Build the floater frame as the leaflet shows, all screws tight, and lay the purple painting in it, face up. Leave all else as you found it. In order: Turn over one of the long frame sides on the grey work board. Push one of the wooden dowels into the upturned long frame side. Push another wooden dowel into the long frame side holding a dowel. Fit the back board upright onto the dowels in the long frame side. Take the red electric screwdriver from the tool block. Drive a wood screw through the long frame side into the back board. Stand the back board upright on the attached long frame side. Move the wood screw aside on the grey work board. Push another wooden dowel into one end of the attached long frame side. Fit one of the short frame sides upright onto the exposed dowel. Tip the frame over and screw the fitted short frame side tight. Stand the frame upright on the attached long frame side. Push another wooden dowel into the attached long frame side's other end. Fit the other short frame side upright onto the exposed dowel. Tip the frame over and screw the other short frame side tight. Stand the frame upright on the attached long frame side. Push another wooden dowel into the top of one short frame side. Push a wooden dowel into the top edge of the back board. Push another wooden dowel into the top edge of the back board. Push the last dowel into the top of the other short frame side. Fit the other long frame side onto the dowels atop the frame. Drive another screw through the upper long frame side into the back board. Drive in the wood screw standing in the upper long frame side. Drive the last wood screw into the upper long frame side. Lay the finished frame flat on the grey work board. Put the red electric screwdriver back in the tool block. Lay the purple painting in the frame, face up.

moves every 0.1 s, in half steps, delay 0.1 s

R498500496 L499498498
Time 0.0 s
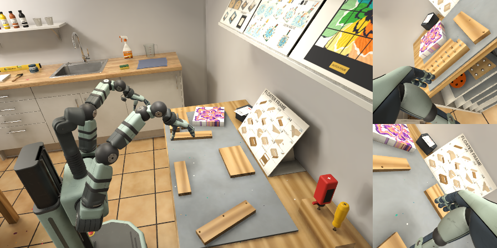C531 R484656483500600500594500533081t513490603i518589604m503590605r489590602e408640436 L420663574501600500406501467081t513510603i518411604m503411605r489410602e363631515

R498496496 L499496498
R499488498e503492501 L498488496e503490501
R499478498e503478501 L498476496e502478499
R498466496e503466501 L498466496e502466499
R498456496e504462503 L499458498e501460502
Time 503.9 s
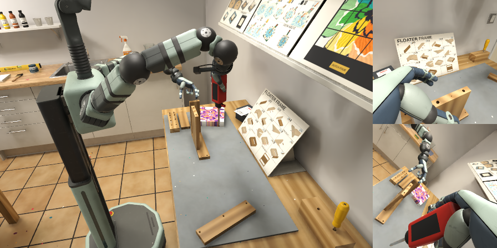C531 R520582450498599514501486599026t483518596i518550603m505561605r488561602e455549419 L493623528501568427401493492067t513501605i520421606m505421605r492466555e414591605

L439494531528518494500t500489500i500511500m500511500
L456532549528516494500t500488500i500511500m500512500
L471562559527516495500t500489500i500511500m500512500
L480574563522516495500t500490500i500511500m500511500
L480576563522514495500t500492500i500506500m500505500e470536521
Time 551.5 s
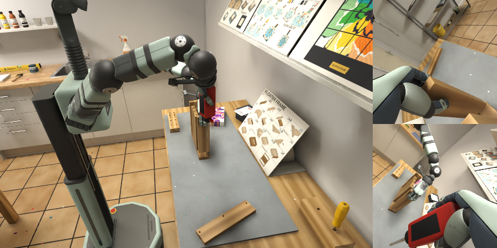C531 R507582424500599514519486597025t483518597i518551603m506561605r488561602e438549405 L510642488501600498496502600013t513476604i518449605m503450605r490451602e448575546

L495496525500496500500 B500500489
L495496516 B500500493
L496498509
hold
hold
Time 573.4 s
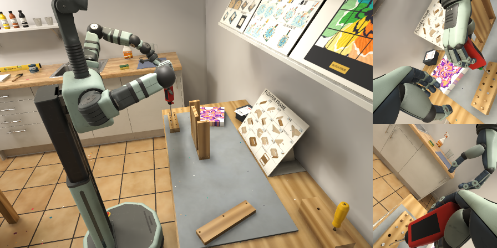C531 R461639573496599513488486598025t483518597i518551603m506561605r488561602e471578475 L457622601500600500402500521036t513485604i517437606m504437605r489437602e366550604

R498496496
hold
hold
hold
R500496496 L500498496
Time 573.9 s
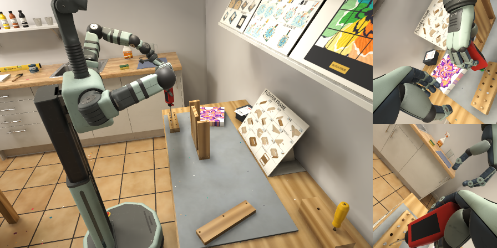C531 R461640573496599513488486598025t483518597i518551603m506561605r488561602e471579475 L456622601500600500402500521036t513485604i517437606m504437605r489437602e366550604

R503496494 L502498495
R502496492
hold
hold
hold
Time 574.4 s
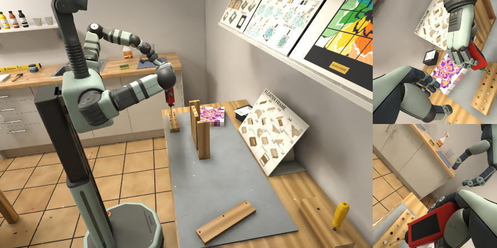C531 R462640572496599513488486598025t483518597i518551603m506561605r488561602e471579474 L457622601500600500402500521036t513485604i517437606m504437605r489437602e366549604

R495500498
R493506499
R490512499502498499500
R488514499
R490514499502500499500
R492512498
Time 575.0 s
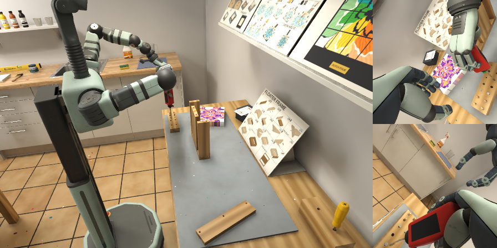C531 R460643573496599514487486598025t483518597i518551603m506561605r488561602e472580475 L457622601500600500402500521036t513485604i517437606m504437605r489437602e366550604

R495506498
R496502497
hold
hold
hold
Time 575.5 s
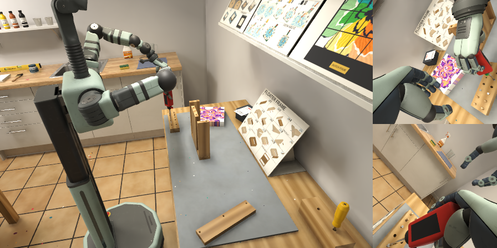C531 R459645573496599514487485598025t483518597i518551603m506561605r488561602e472582475 L457622601500600500402500521036t513485604i517437606m504437605r489437602e366550604

R498498496
R498502496
R498506496
R498508496
R500508496
R500510496
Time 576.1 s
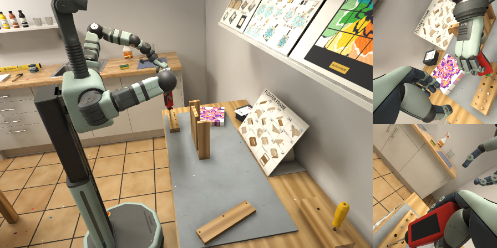C531 R459647574496599515487485598025t483518597i518551603m506561605r488561602e472582475 L457622601500600500402500521036t513485604i517437606m504437605r489437602e366550604

R500510496
hold
hold
hold
R500508496
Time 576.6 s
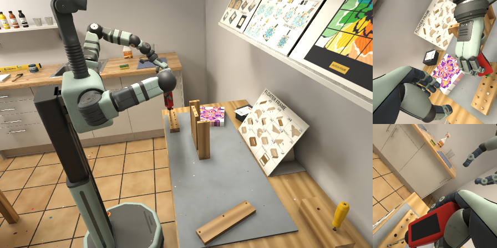C531 R459647574496599515487485598025t483518596i518551603m506561605r488561602e472583476 L457622601500600500402500521036t513485604i517437606m504437605r489437602e366550604

hold
hold
hold
hold
hold
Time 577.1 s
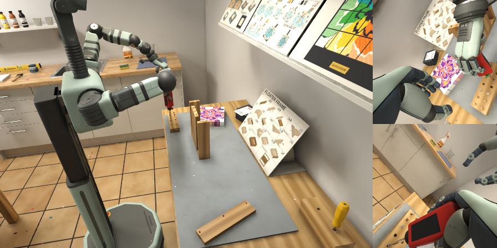C531 R459647574496599515487485598025t483518596i518551603m506561605r488561602e472583476 L457622601500600500402500521036t513485604i517437606m504437605r489437602e366550604

hold
hold
R499504494
R499500494
R500490496
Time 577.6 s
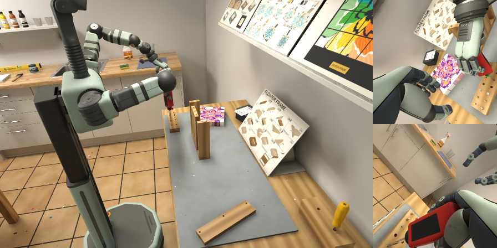C531 R459647574496599515487485598025t483518596i518551603m506561605r488561602e472583476 L457622601500600500402500521036t513485604i517437606m504437605r489437602e366550604

R498476496
R498458496
R497450495
R498452496
R498464496
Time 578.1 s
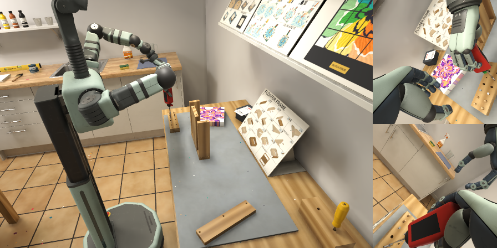C531 R459640573496599514487485598025t483518597i518551603m506561605r488561602e471578475 L457622601500600500402500521036t513485604i517437606m504437605r489437602e366550604

R498480496
hold
R499496498
hold
R498494492 L500498491498500501500t500501500i500499500m500499500r500498500
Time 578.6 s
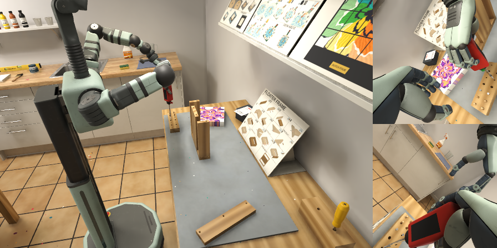C531 R459637573496599514487486598025t483518597i518551603m506561605r488561602e470576474 L457622601500600500402500521036t513485604i517437606m504437605r489437602e366550604

R504480470 L510500472492496502500
R513464448 L525504450485494501500
R522448422e515478426 L540508426479490502500
R525442407500502500500 L548510413472488504500
R524440401 L550510407471488504500
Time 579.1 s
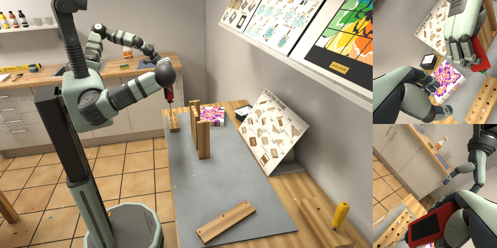C531 R462629562496599514488485598025t483518597i518551603m506561605r488561602e472572464 L463624589498599488401500516038t513486604i517436606m504436605r489435602e372550604

R523438404500502500500 L551510409470488503500
R522436406 L547512411470486503500
R521436404 L547512411470486503500
R523438404e483490409 L549512410470488503500e567530493
R525438403500502500500 L551512409470488503500e568534491
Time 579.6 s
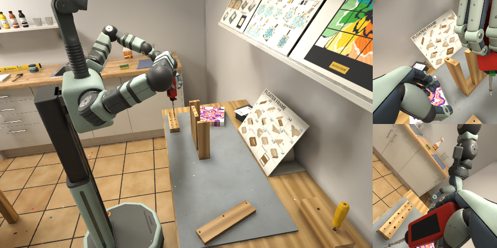C531 R469614537497599515489485598025t483518597i518551603m506561605r488561602e471565439 L477627565498592461400499505038t513486604i517436606m504436605r489435602e388553602

R526438402r502491498 L551514409470486503500e568534486
R525436403498502501500 L549512410470486503500e567534482
R523436404 L548512408470488503500e566538478
R522436406500502500500 L547514411471488504500
R522436406 L547514411470486503500
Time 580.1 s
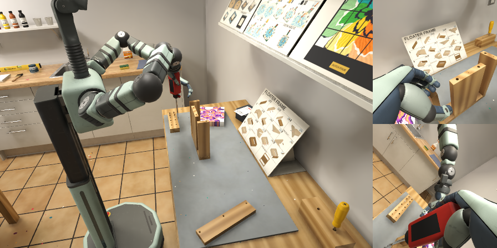C531 R476598512497599515491485598025t483518597i518551603m506561605r488561602e463564417 L490630540500578437400495494038t513486604i517436606m504436605r489435602e404561598

R524436405 L544514417470486503500
R524436405 L530526438474488503500
R522436406498502501500 L516532466480492502500
R521436409 L503522489488496499500
R521436409
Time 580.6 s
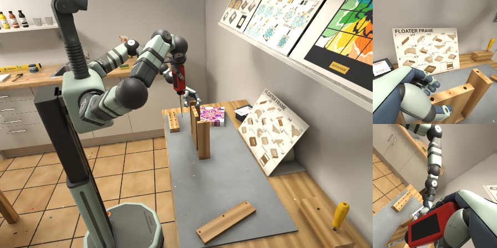C531 R483583487497599515492484598025t483518597i518551603m506561605r488561602e453562405 L499636523504562422402489486038t513486604i517436606m504436605r489435602e417572592

R522438411e461450503
R524440410500502500500e451432515
R536450415e455424535
R547462422e468422563 L496500502
R567486443499504498500e495442571
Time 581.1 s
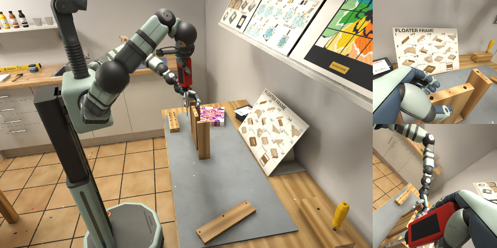C531 R491569464496599516493484598025t483518597i518551603m506561605r488561602e443550406 L499636523505561421402490486038t513486604i517436606m504436605r489435602e417574592

R585514468
R596542489
R595556503497502499500
R579554507
R558542507
